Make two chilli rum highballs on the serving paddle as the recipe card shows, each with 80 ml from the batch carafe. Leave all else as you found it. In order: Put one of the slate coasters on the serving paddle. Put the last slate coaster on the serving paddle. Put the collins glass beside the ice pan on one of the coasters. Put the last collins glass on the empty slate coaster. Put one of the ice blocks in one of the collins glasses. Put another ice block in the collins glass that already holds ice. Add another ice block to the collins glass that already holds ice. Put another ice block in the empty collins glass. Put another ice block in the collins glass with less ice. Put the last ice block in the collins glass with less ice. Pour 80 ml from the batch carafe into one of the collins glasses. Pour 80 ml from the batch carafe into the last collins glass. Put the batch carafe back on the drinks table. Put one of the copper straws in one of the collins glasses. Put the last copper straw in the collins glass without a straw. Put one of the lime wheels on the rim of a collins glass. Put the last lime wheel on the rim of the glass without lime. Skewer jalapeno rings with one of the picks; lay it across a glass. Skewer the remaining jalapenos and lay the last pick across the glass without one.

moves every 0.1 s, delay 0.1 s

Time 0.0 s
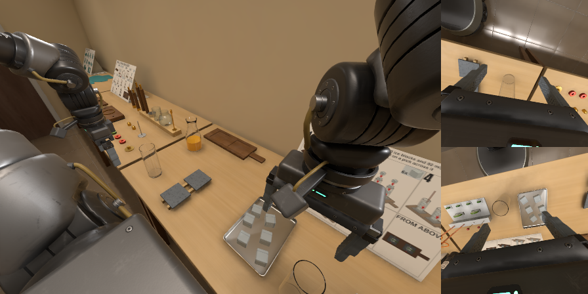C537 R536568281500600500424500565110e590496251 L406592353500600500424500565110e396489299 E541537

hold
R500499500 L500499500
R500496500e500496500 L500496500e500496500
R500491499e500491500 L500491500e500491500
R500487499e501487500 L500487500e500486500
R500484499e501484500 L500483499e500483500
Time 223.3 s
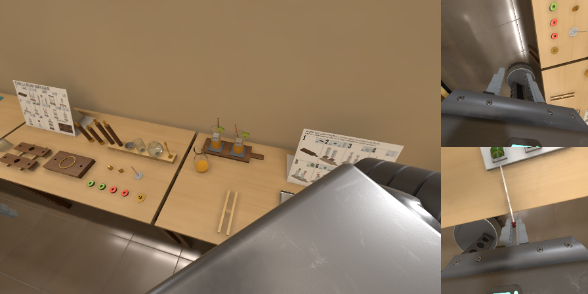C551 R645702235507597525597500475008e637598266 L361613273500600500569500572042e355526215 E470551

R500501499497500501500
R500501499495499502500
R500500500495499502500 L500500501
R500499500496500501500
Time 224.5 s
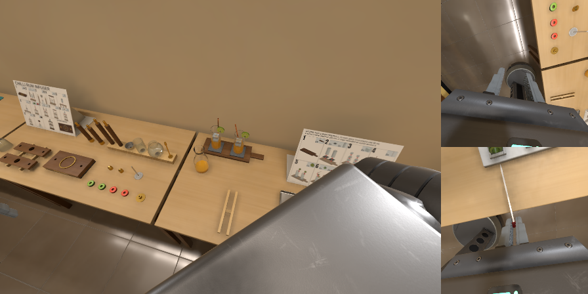C551 R645702235504598518597500476008e638597271 L361613273500600500569500572042e355526216 E470551

R504499519
R505500519
R506500523
R507500525
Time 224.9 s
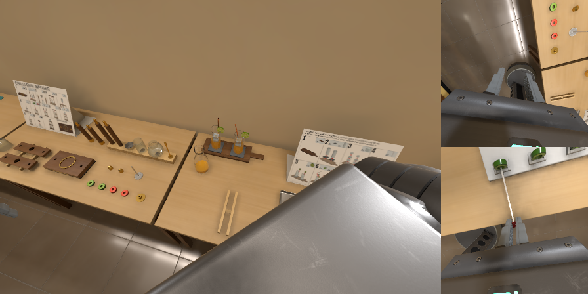C551 R646702242504598518597500476008e638595276 L361613273500600500569500572042e355526216 E470551

R507500524
R506500522
R504500516
R503500512
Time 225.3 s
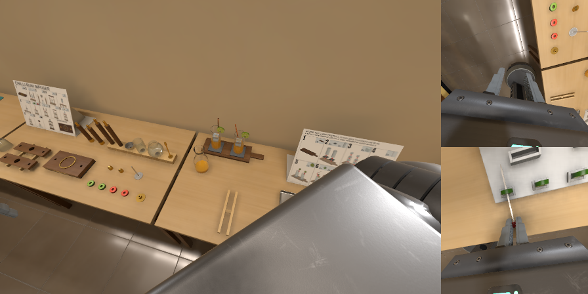C551 R649702252504598518597500476008e639591283 L361613273500600500569500572042e355526216 E470551

R501500505
R501498501
R500492500
R501486499
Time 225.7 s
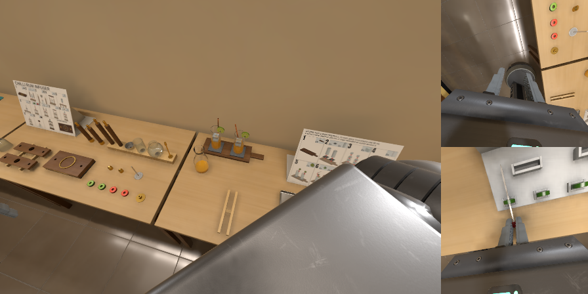C551 R649702255504598518597500476008e639590285 L361613273500600500569500572042e355526216 E470551

R503486492
R506491483e501503491
R510496473
R514499466
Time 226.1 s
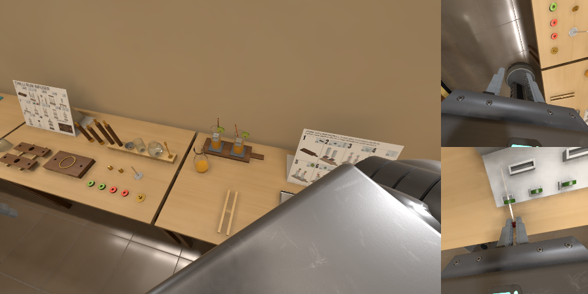C551 R651697252504598518597500476008e640588284 L361613273500600500569500572042e355526215 E470551

R515500464
R514502465
R511506472
R508509480
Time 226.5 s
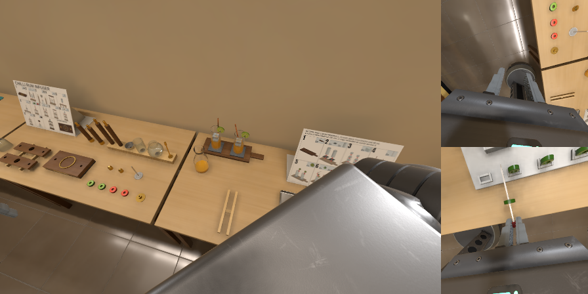C551 R657697238504598518597501476008e640592272 L361612273500600500569500572042e355526216 E470551

R505511489
R502510496
R500507500
hold
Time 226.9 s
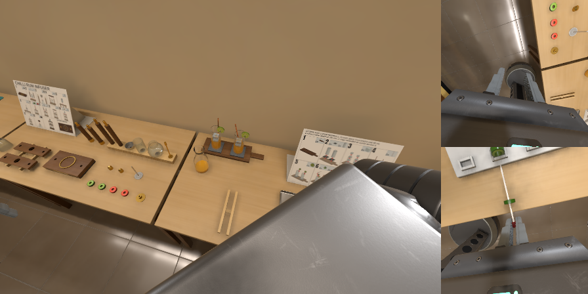C551 R659701232504598518597500476008e639596264 L361612273500600500569500572042e355526216 E470551

hold
hold
hold
R502500507
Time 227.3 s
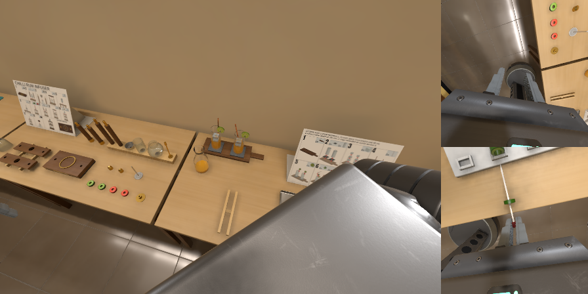C551 R659702232504598518597500476008e639596264 L361612273500600500569500572042e355526216 E470551

R504500515
R506500520
R506499520
R505500520
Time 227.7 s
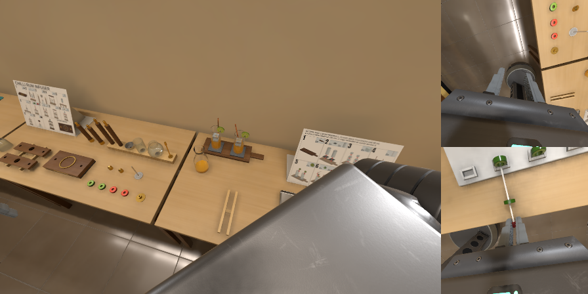C551 R661702237504598518597500476008e639595268 L361612273500600500569500572042e355526216 E470551

R505500519
R504500514
R503499509
R501500504
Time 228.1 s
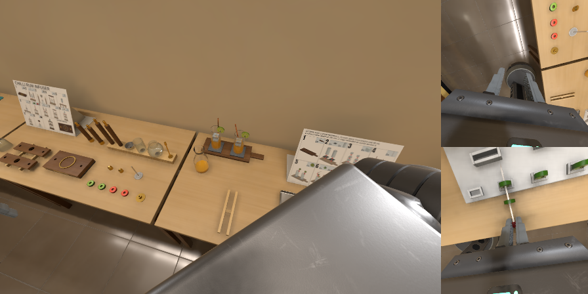C551 R662702244504598518597500476008e640593273 L361612273500600500569500572042e355526216 E470551

hold
hold
hold
R500490501502500500500
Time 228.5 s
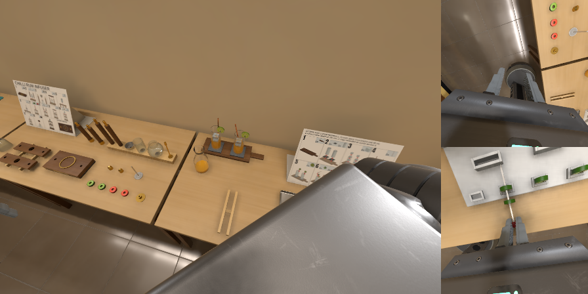C551 R663702246504598518597500476008e640592274 L361612273500600500569500572042e355526216 E470551

R499480502503500499500e503492506
R495476507504500498500
R487479514505501499500
R478482524504500499500
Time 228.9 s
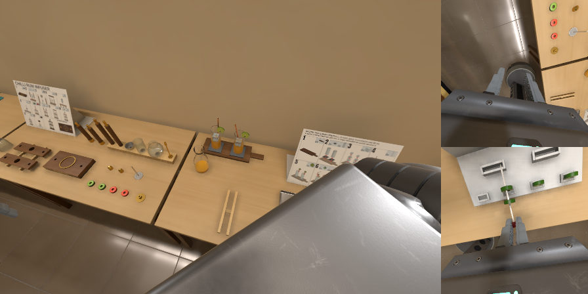C551 R662696247506598521597500476008e641590276 L361612273500600500569500572042e355526216 E470551

R470485531502500500500
R465487536
R464487538
R464487538
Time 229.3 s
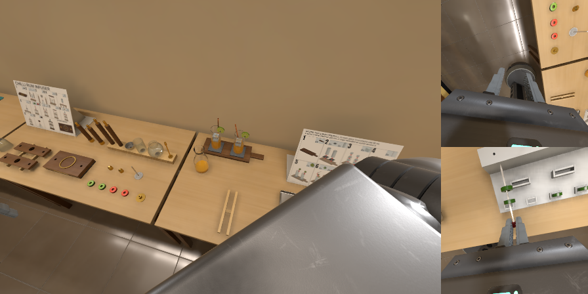C551 R650689259507597525597499475008e642583288 L361613273500600500569500572042e355526216 E470551

R465486537
R467485538
R468484540
R467484540
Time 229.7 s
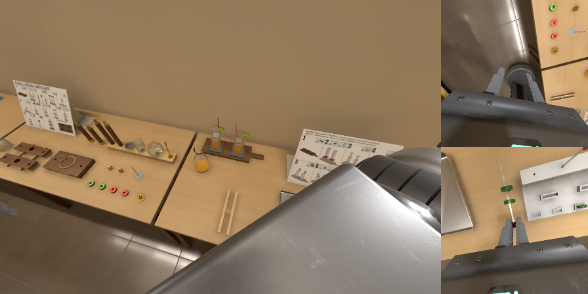C551 R636683274507597525597499475008e641573300 L361613273500600500569500572042e355526216 E470551

R468484539
R468484540
R468484541
R470483540
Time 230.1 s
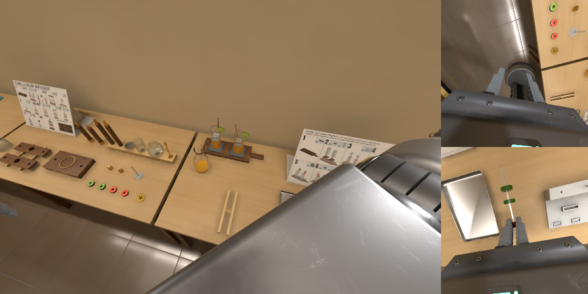C551 R622676290506597525597500476008e640561308 L361613273500600500569500572042e355526216 E470551

R470482540
R469483539
R469484539
R470483539
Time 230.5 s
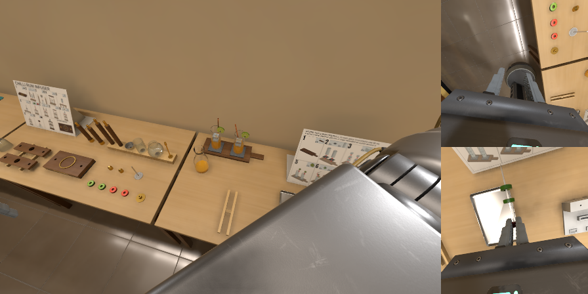C551 R611670305506597525597500476008e639550312 L361613273500600500569500572042e355526216 E470551

R469483540
R469483540
R469483539
R470483539
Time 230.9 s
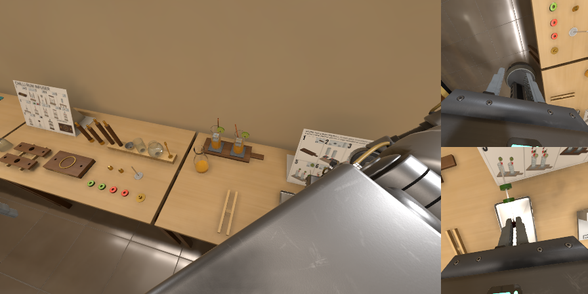C551 R595662323506597525597501476008e637547314 L361613273500600500569500572042e355526216 E470551

R470484539
R470485538
R469485538
R467485538e474534526
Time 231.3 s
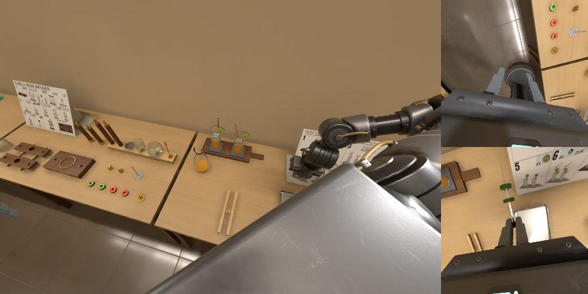C551 R582655340505597525597501476008e633558319 L361613273500600500569500572042e355526216 E470551

R466486537e469524531
R468488533e468513531
R471490529e470499530
R470490529e469490531
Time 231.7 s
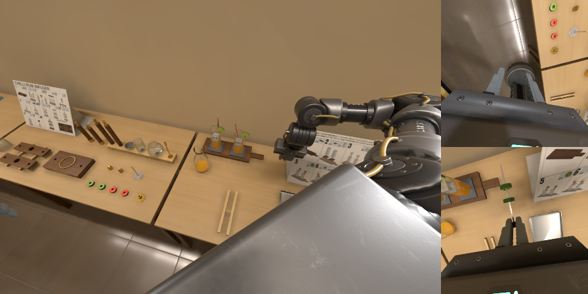C551 R568649354506597525597500475008e622568330 L361612273500600500569500572042e355526215 E470551

R466488532e465486532
R462487534e461488531
R460488534e459487529
R459490533e457484527
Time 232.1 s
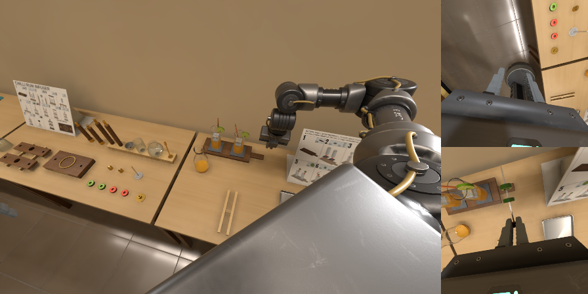C551 R554644367506597525597500476008e607563343 L361612273500600500569500572042e355526216 E470551

R457491532e455481525
R456492529e454479522
R455493527e449475520
R454495525e447475517
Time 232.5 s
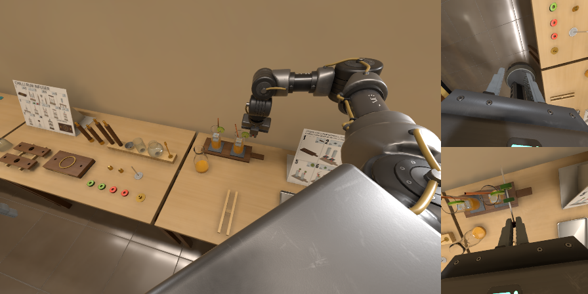C551 R537641380506597524597500476008e588556353 L361613273500600500569500572042e355526216 E470551

R453496524e446480513
R452497522
R451500519
R452504515
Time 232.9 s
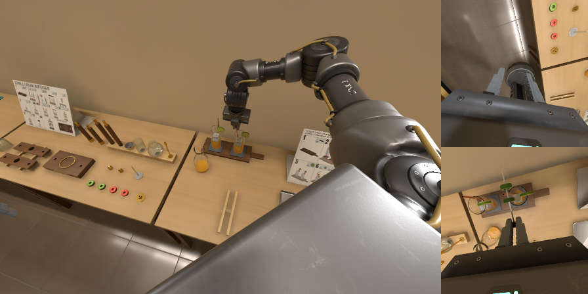C551 R517639390506597525597500476008e566548358 L361612273500600500569500572042e355526216 E470551

R454505512
R459504509
R465503507
R474502506
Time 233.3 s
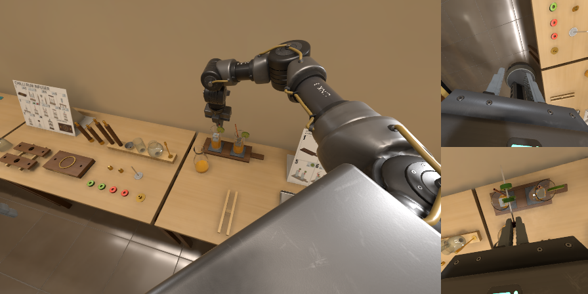C551 R500641395506597524597500476008e545551358 L361612273500600500569500572042e355526215 E470551

R483502504
R491501502
hold
R500500501
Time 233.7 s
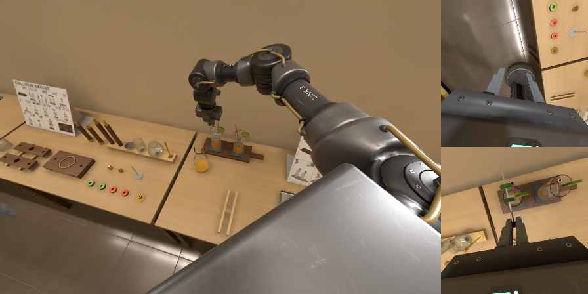C551 R490642397506597525597500476008e536552356 L361612273500600500569500572042e355526216 E470551

hold
hold
hold
R500509499496500501500
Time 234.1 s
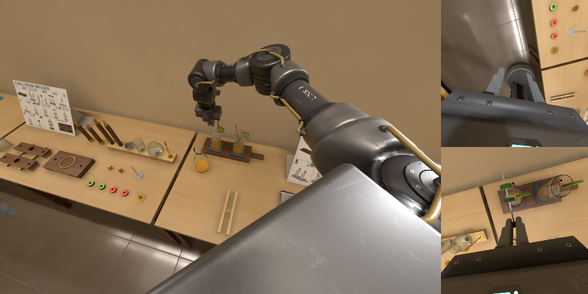C551 R489642397506597525597500476008e535552356 L361612273500600500569500572042e355526216 E470551

R500518498493500502500
R500528499
R499532500
R500533500500500500500
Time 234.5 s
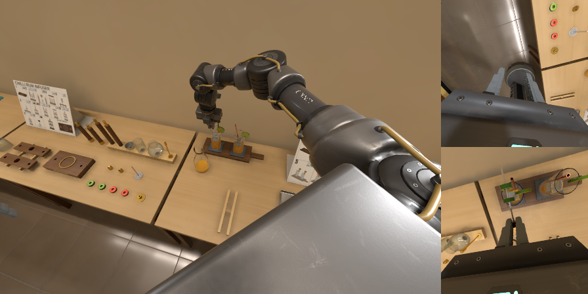C551 R489648397505598518597500476008e534557355 L361612273500600500569500572042e355526216 E470551

R500527500
R500520500
R501515500
R501511500
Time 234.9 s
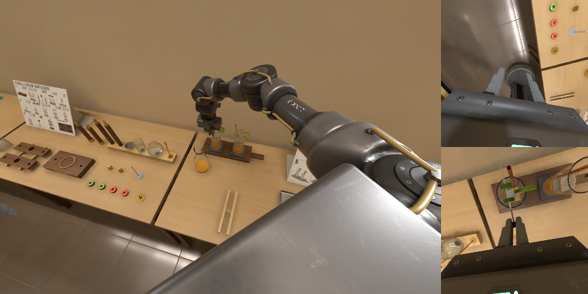C551 R489660397505598518597500476008e531565353 L361612273500600500569500572042e355526216 E470551

R500509499
R500505500
R500502500500500500516
hold
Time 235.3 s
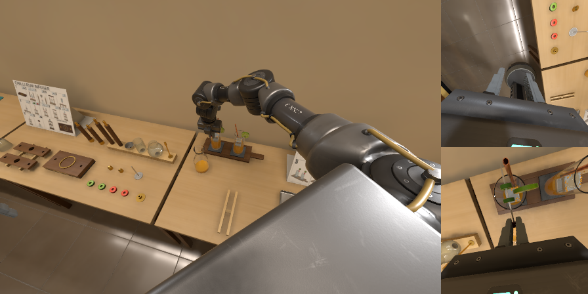C551 R489664397505598519597500476008e530567353 L361612273500600500569500572042e355526216 E470551

hold
hold
hold
hold
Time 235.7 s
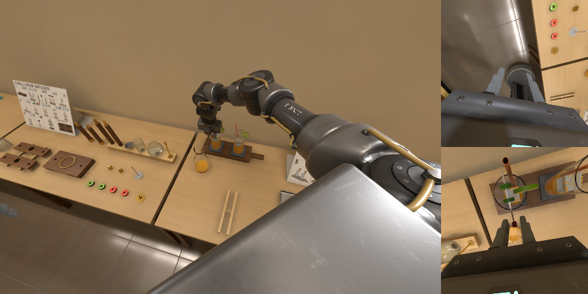C551 R489664397505598519597500476024e530567352 L361612273500600500569500572042e355526215 E470551

hold
hold
R499500499
hold
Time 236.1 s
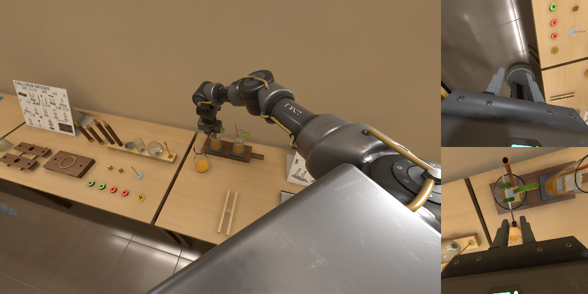C551 R489664397505598518597500476024e530567353 L361612273500600500569500572042e355526216 E470551

hold
hold
R499486494
R497472487
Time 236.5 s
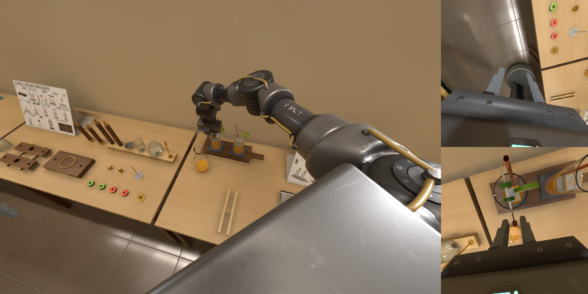C551 R489664397505598518597500476024e529567352 L361612273500600500569500572042e355526216 E470551

R498460484e516469509
R502456484
R505452485
R506452487e517467505
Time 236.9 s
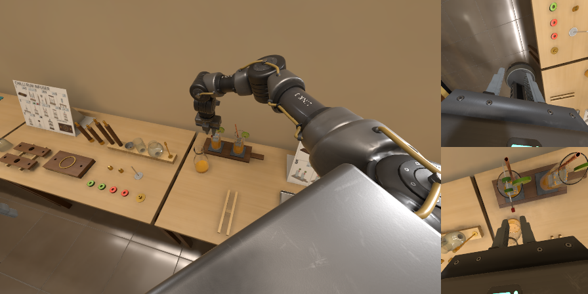C551 R489650391504598519597500476024e536557356 L361613273500600500569500572042e355526216 E470551

R506459490e512466502
R505470492e505468500
R503484495e503483500
R501493498e501493500
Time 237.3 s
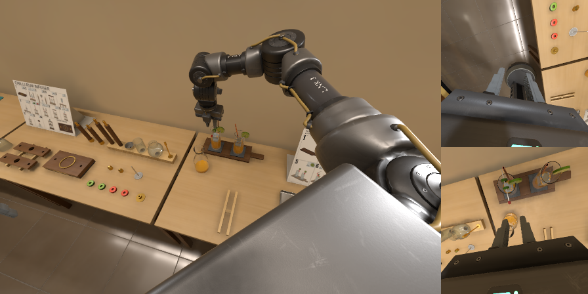C551 R491633386504598519597500476024e541543357 L361612273500600500569500572042e355525216 E470551

hold
hold
hold
hold
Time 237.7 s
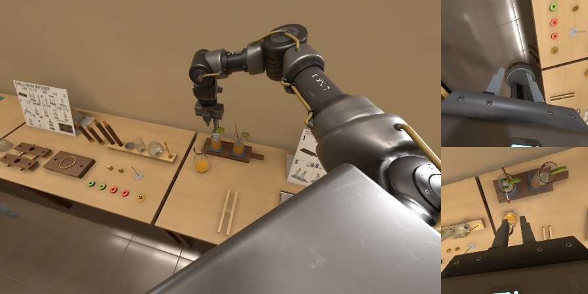C551 R491632386505598519597500476024e542542357 L361613273500600500569500572042e355526216 E470551

B500500498
B500500490
B500500478
R502500501 B500500466
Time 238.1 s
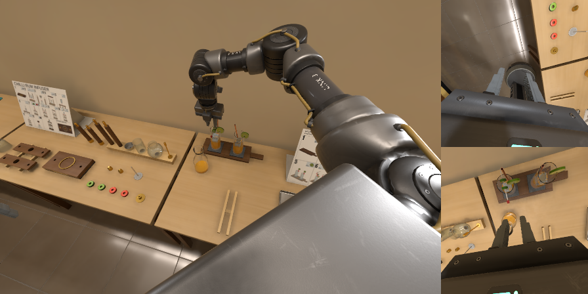C551 R491632386505598519597500476024e542542357 L361613273500600500569500572042e355526217 E470551

R504501502 L502499502 B500500455
L503499502 B500500445
L502499502 B500500437
R501500500500501500500 B500500431
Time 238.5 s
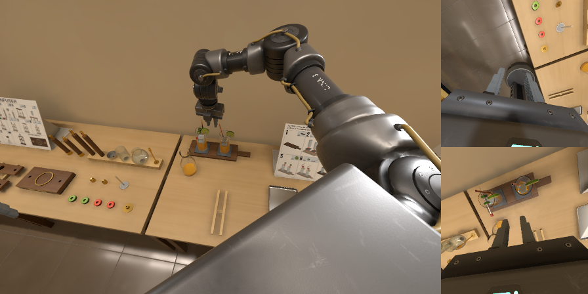C551 R492632386505598519597500476024e545542357 L361613273500600500569500572042e355526219 E470551

R501499499 B500500426
R501499499 L501500500 B500500422
B500500419
B500500419
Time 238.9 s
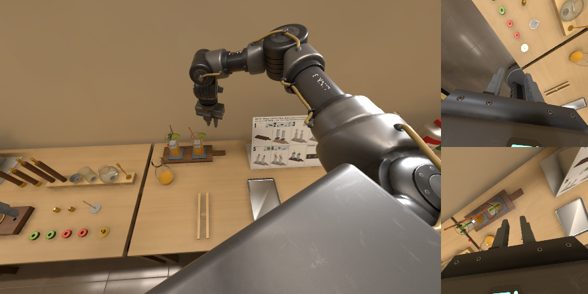C551 R492632386505598518597500475024e547542356 L361613274500600500569500572042e355526221 E470551

B499500421
B499500423
B500500429
B500500435
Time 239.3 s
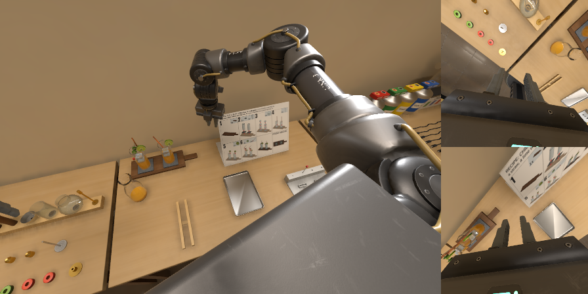C551 R492632386505598518597500475024e542542357 L361613274500600500569500572042e355526216 E470551

B500500445
R499500500 L499500499 B500500454
R498500499 L499500498 B500500464
B500500475
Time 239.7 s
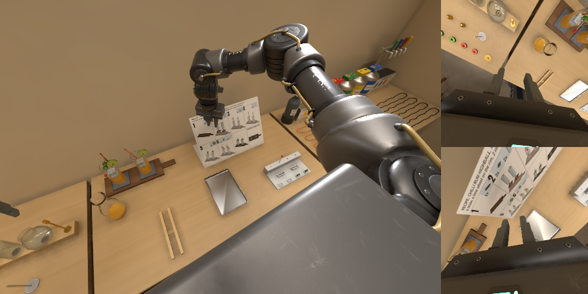C551 R492632386505598518597500475024e542542357 L361613274500600500569500572042e355526216 E470551

L499500498 B500500487
R498499499500499500500 L499500498
hold
R499499500500500500500 L499500499
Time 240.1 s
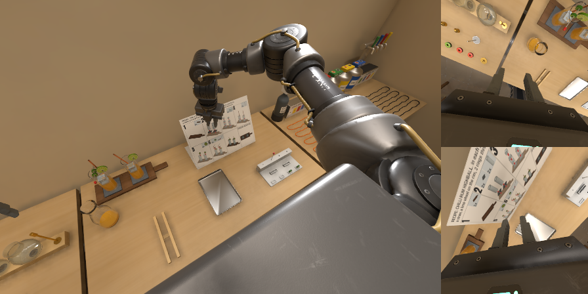C551 R491632386505598518597500475024e541542357 L361613273500600500569500572042e355526216 E470551

hold
R501500500
hold
hold
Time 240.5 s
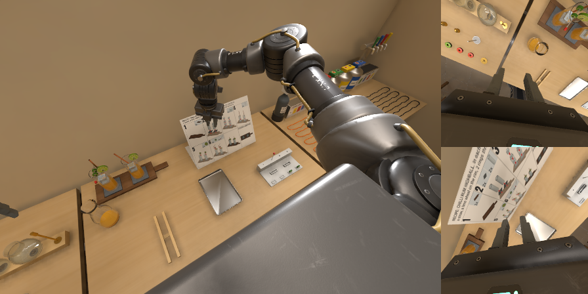C551 R491632386505598518597500475024e542542357 L361613273500600500569500572042e355526216 E470551

hold
hold
R500505500e500505500 L500505500e500505500
R500513500e500513500 L500513500e500513500
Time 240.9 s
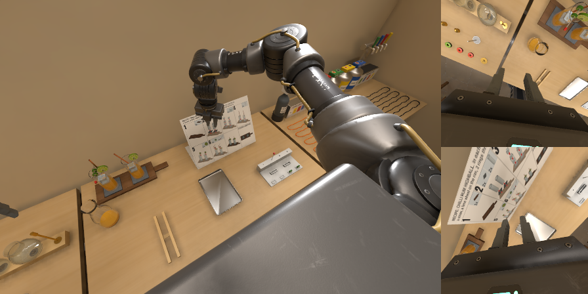C551 R491632386505598518597500475024e542542357 L361613273500600500569500572042e355526216 E470551

R501522500e500521500 L500521500e500521500
R500526500e500525500 L500526500e500525500
R500528500e500527500 L500529500e499527501
R500522500e500522500 L500523500e500522500
